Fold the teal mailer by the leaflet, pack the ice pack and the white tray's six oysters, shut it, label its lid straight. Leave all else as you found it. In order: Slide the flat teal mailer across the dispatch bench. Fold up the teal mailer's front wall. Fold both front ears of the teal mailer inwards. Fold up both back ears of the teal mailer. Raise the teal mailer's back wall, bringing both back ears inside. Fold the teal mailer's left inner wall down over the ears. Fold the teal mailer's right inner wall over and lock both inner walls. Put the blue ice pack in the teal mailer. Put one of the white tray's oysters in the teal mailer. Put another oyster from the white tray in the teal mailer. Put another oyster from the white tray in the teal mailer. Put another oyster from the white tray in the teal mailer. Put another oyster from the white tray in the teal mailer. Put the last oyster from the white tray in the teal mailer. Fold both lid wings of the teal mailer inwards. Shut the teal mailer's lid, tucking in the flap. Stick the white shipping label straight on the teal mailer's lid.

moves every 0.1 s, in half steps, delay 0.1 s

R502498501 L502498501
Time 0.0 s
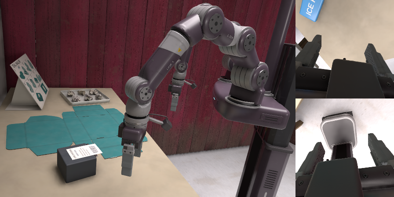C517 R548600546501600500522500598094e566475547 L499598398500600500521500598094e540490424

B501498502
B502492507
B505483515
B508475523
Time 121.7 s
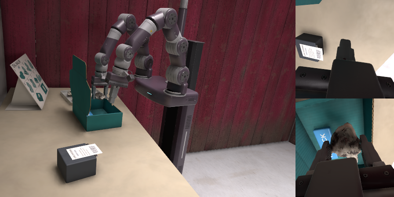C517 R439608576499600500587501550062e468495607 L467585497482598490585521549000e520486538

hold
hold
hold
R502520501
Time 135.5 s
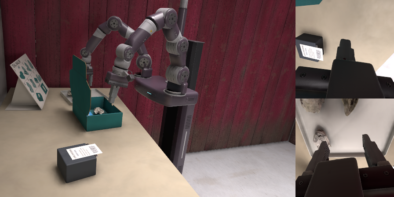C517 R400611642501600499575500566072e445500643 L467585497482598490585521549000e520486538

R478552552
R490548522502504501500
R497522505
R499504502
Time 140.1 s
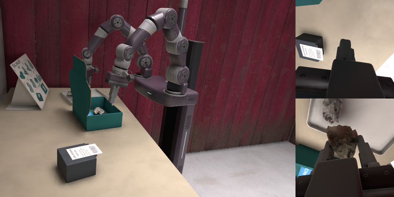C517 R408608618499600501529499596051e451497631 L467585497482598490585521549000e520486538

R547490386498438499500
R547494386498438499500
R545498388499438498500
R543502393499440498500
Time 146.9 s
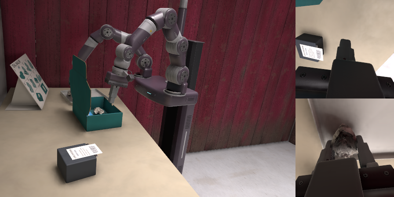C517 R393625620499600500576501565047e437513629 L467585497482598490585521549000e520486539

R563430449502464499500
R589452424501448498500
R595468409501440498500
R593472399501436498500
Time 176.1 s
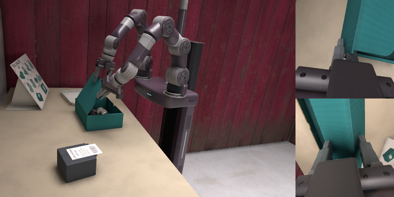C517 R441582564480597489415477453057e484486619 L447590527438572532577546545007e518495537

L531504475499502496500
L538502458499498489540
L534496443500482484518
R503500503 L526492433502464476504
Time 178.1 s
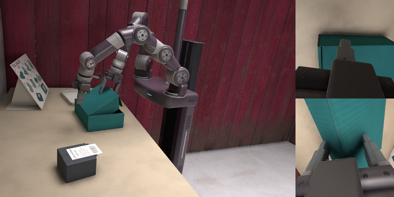C517 R451598569473595485416469455072e487490617 L423601523481596518456475586000e489509536

L481564524507500496500
L499562510503500495500
L512550507503500495500
L520532510
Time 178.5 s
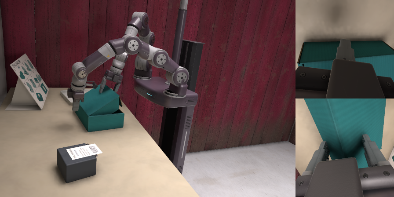C517 R451598569473595485416469455072e487490617 L418615529486596523455473585000e481522536

R490504497 L524516513
R481510493500502500496 L524502513
R486508492 L516498509
R495502497499500502500
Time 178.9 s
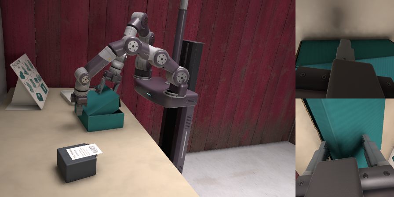C517 R449599568473595486416469456069e485491616 L422619531487596524455472585000e481521537

hold
hold
R497508495499498502500e492498483
R496518491499496504504e489508478 Le496494499
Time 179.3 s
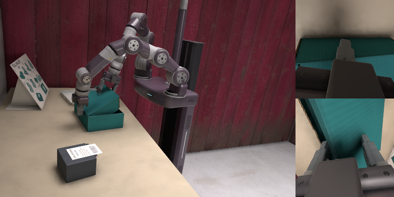C517 R448600568473595486416469456068e485491615 L423619531487596524455472585000e482520537

R498524491e493514481
R500526494498498501504e495520488 Le500500500
R501526498498498499500e495518488 L502500501
R504524501500498500504e496516493 Le500500500
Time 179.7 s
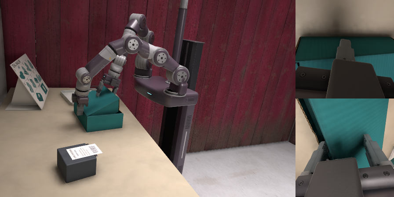C517 R448604566471594485417467454077e484494612 L423619531487596524455472585000e481520537

R514518508501500496500
R525512513504500493506
R529520516507500488500
R523530514508500486505
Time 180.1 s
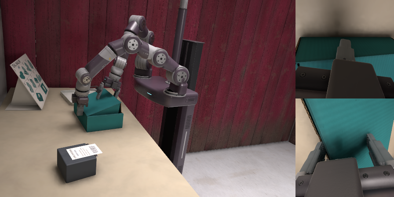C517 R450608567473595485417469453088e484495611 L423619531487596525455472585000e481520536

R516540510508500486500
R509540506508500486500
R505524503
R503508503
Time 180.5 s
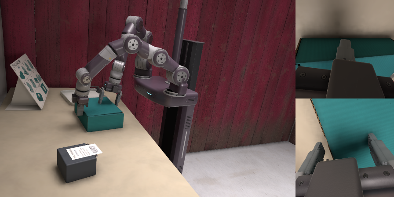C517 R453615569483598491414481452094e479497604 L423619531487596525455472585000e481520536

hold
hold
hold
R503482503 L497472495
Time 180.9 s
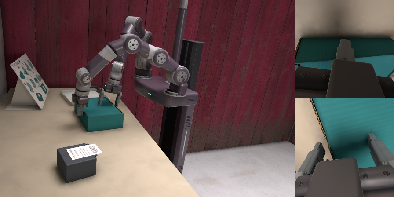C517 R453616569484598491414481452094e479498603 L423619531487596525455472585000e481520536

R501458504501502496496 L494444490498500501500
R494440509501502498500 L500428485497504505500
R485436519498502499484 L511424480494512507500
R465446538496500501500 L537434471485534508500
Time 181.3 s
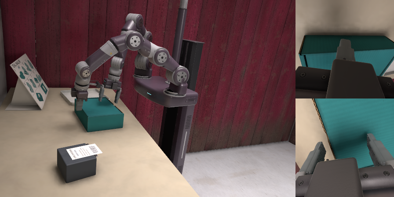C517 R453608570485598491414482453090e480492608 L422610529485596523457472586000e484514537

R448460556496500501483 L565454466478556511500
R437468566494500500500 L578466463476566512500
R436472568493498502484 L583474462476568512500
R436474570493498502500 L583476462474568512500
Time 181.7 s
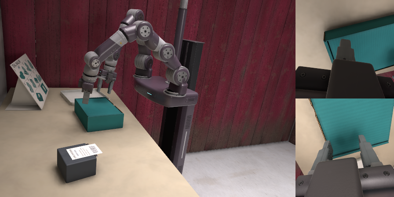C517 R442599581485598487414481453057e479486619 L434598522484597516492483598000e495502537

R436474570495500503483 L583478462474568512500
R433474571495500503500 L583478462475570510500
R436474570495498503485 L583476462475570510500
R438474568495498503500 L580476463474568512500
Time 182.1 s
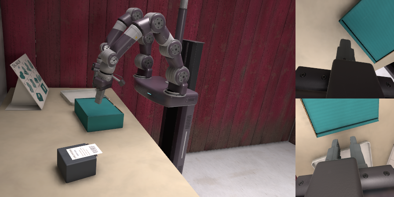C517 R428593595485597481414477454024e476484629 L451593513480598507543503590000e508491537

R441476565495500503492 L578476465474566512500
R450480555496500501500 L573478468477560510500
R462486542498500501500 L559484474481548507500
R479492523499500502500 L533492486489528503500
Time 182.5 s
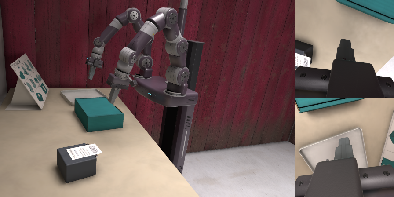C517 R416588608485596476415475454000e473485636 L468588506472596501579522557000e522485539

hold
hold
hold
L502498501
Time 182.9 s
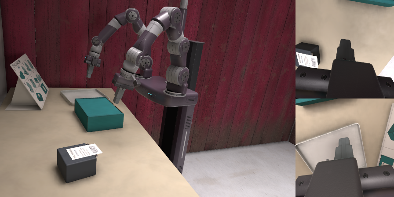C517 R413587611484596475415474454000e472485637 L472587504471596499585526546000e525484540

hold
hold
R504498501 L504496501
hold
L502498501
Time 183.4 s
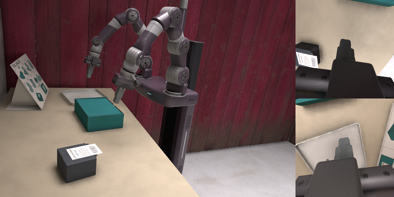C517 R413587611484596476415474454000e472485637 L472587504471596499585526546000e525484540

hold
hold
L514510471491494495510
L527522437479488492512
L534532404468484496500
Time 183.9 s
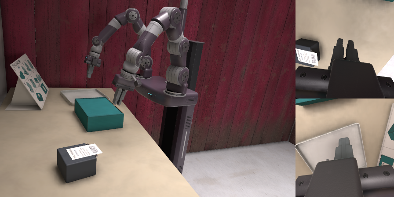C517 R414587611484596475415474454000e473485637 L474588500473596494584526548012e525484539

L536536379459484499513
L527536368454488510500
L518534362451492522513
L523524367448494525500
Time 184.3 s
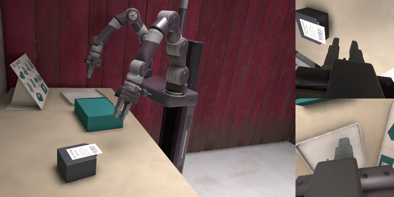C517 R414587611484596475415474454000e473485637 L479597474472589464578543546037e522489530

L533514376447496527500
L518508410455502536500
L493502450469512548500
L477496494485518556500
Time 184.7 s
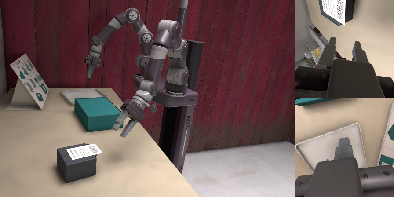C517 R414587611484596475415474454000e473485637 L482600451453563439563573526038e523499516

L473490522495522557503
L486482527497520557500
L502476523496514553500
L507482514497508534500
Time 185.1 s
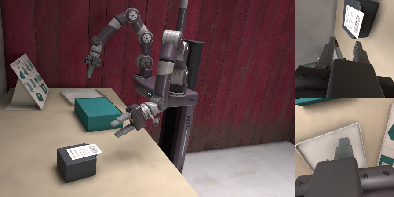C517 R414587611484596476415474454000e473485637 L478598454424535445531594516041e528510506

L504492507498504514500
hold
hold
hold
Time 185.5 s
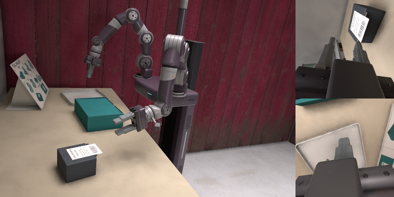C517 R414587611484596476415474454000e472485637 L479596456420526447522597514041e530514502

hold
L490522497
L479544492
L472558488500498500500
L468562487
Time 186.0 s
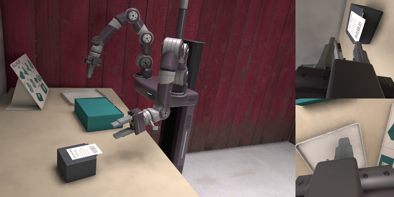C517 R414587611484596476415474454000e473485637 L476601455419526447522597514041e528519500

L466554487
L465538484
L467522483
L467508483
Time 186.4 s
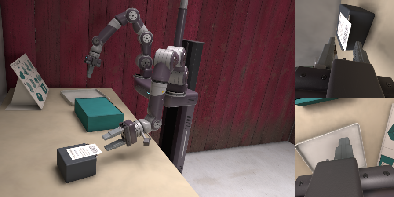C517 R414587611484596476415474454000e473485637 L469613451420526446521597515041e521531497

L468500481
L470500482
L482498489
hold
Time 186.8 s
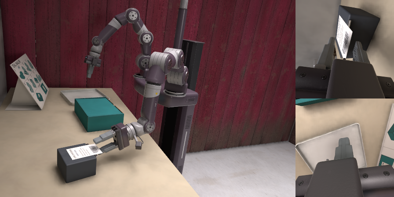C517 R414587611484596476415474454000e473485637 L461615446420526446522597514041e517534497

hold
L503496503500500500496
hold
L501498502500500500496
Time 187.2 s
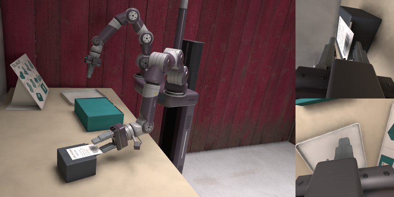C517 R414587611484596476415474454000e473485637 L461615446420526446522597515040e517533497

hold
L500498500499500502496
hold
L501498502500500500496
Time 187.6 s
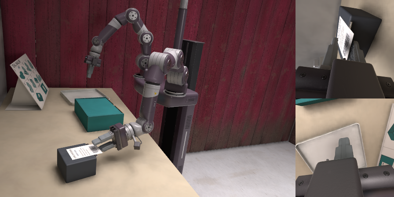C517 R414587611484596476415474454000e473485637 L461615446420526446521597515029e517534497

hold
L501498502500500500496
hold
L502498501500500500496
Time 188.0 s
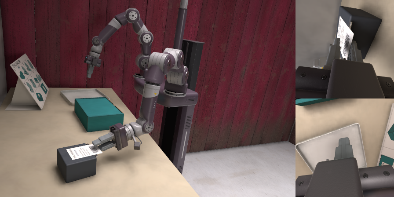C517 R414587611484596476415474454000e473485637 L461615446420526446521597515021e517534497

hold
L499496502500500500496
hold
L501498502500500500497
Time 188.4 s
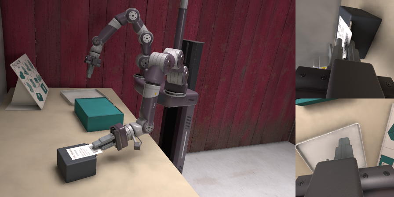C517 R414587611484596476415474454000e473485637 L461615446420526446521597515013e517534497

hold
L502498501500500500497
hold
L501498502500500500497
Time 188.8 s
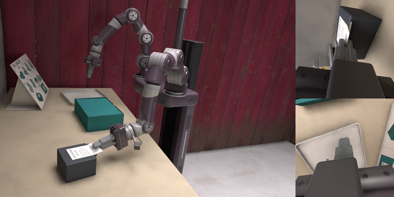C517 R414587611484596476415474454000e473485637 L461615446420526446521597515004e517534497

hold
L501496502
L503488505
L505482505
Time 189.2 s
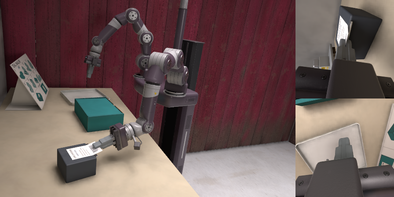C517 R414587611484596476415474454000e473485637 L461615446420526446521597515000e517533497

L507486506
hold
hold
hold
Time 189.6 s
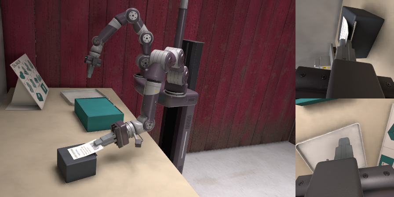C517 R414587611484596476415474454000e473485637 L462612446420526446521596515000e517531497

hold
hold
L499496504
hold
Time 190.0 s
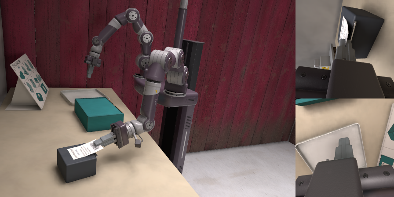C517 R414587611484596476415474454000e473485637 L462612446420526446521596515000e517531497

hold
hold
L507470504
L512440507498500499500
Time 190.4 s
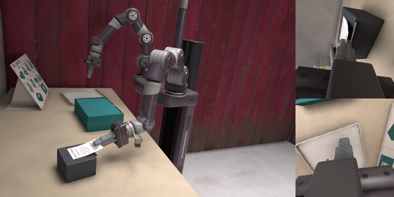C517 R414587611484596476415474454000e473485637 L461612447420526446522596515000e517531498

L516422510
L508420517
L471436538499506502500
L432460562499512504500
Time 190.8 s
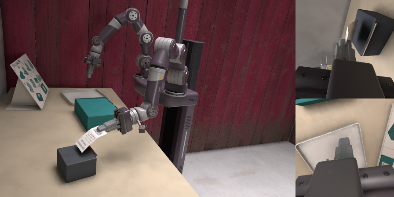C517 R414587611484596476415474454000e473485637 L463596449420526446522597514000e520518503

L410482581499514502500
L407494591501514502500
L411496600501516502500
L416496604499516502500
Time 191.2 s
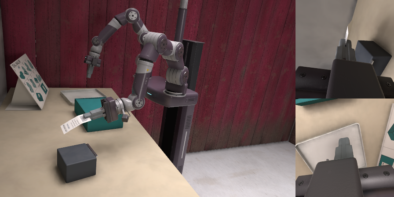C517 R413587611484596476415474454000e473485637 L446593465415525454522597513000e510514512

L423498610499516502500
L428500613502518501500
L436500615502518501500
L443500621500516500500
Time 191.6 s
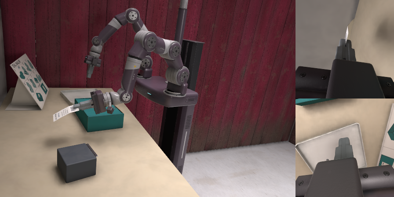C517 R414587611484596476415474454000e473485637 L426593491409525465523597510000e499514524

L450500625500516500500
L457500629500518500500
L467500630500518500500
L473502632498518499500e473500569
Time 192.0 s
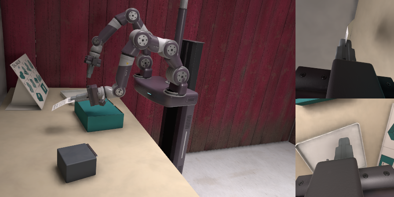C517 R413587611484596476415474454000e473485637 L415594518406525476524597507000e492514538

L481502632498516499500e477500570
L489502625498516499500e486500569
L497502605501514498500e495502559
L503500575501510498500e499500543
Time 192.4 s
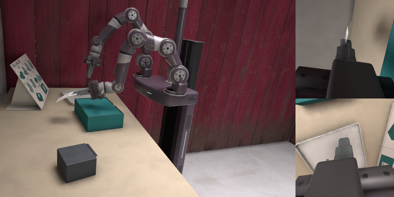C517 R413587611484596476415474454000e472484636 L411594546404525487525597503000e487513554

L504500540500506500500e498502522
Le498502506
hold
hold
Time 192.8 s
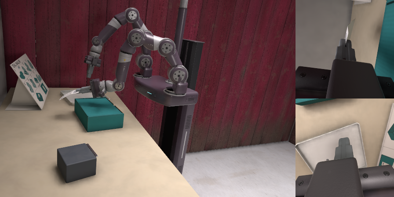C517 R413587611484596475415474454000e472484636 L411595554404526490526597502000e487513561

hold
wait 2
L505498497
hold
L502498499
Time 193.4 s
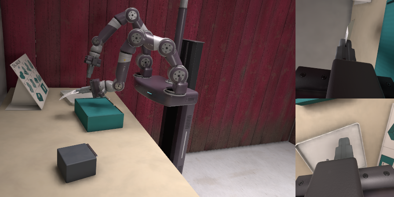C517 R413587611484596475415474454000e472484636 L411595554404526490526597502000e487513560

hold
hold
B498498503
B490492513
B480483527
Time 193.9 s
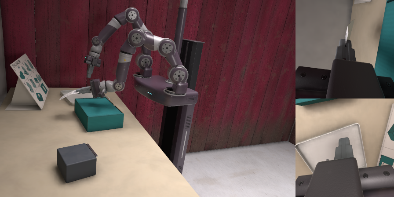C517 R414587611484596476415474453000e472484637 L412595553404526490526597503000e487513560

B471473540
B463466550
B459461557
B456458562
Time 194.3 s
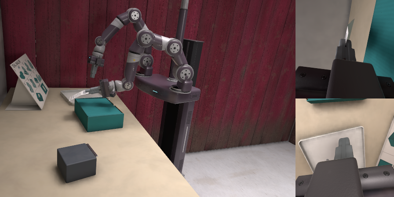C517 R420587613487596474422474443000e474484645 L426594556406526477525597506000e498513570

B456458562
B458461559
B463466551
B469471543
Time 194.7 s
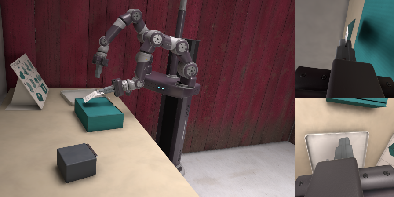C517 R427587617492596472434474430000e475484657 L443594562412526461524597510000e512513589

B478480530
B489490516
hold
hold
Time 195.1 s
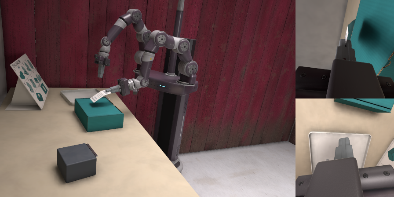C517 R430587619495595471440474425000e474484665 L451594565415526454523597512000e518513600

hold
hold
hold
hold
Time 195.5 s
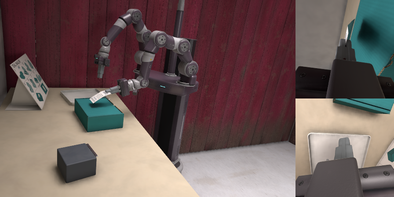C517 R430587618495596471440474425000e474484664 L450595564415526454523597512000e518513600

hold
hold
R502502468498506501500 L495512505
R501506434497512503500 L487526509
